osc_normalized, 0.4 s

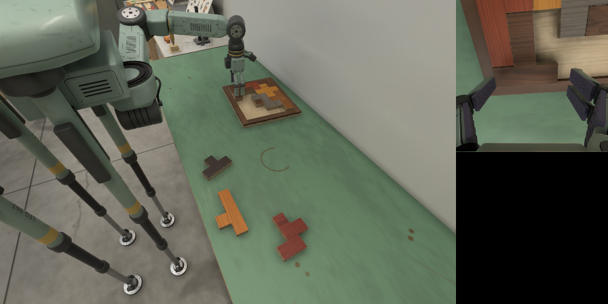R 635 227 61, 0 0 -100, -17 -98 0, 104. Base. Camera 270 -562 598, 24 62 -75, 92 -39 -2

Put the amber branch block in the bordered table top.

[-0.037, -0.327, 0.139, 0.073, -0.091, -0.665, 0.13, 0.000, 0.000, 0.000]
